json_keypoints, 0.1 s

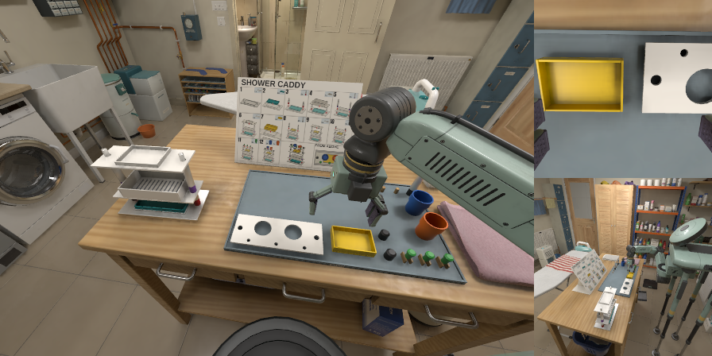R 553 -114 109, 0 1 -100, 0 100 1, 117. Base. Head 8 42. Camera 238 12 493, 73 10 -67, 14 -99 0
{"arm": {"points": [552.9, -115.4, 228.9, 553.1, -183.0, 108.2, 553.0, -45.6, 109.5]}, "base": [0.0, 0.0, 0.000], "head": [0.141, 0.741]}

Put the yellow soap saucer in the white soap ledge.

{"arm": {"points": [549.1, -148.2, 203.1, 548.9, -216.9, 83.1, 550.1, -79.5, 83.1]}, "head": [0.142, 0.741]}
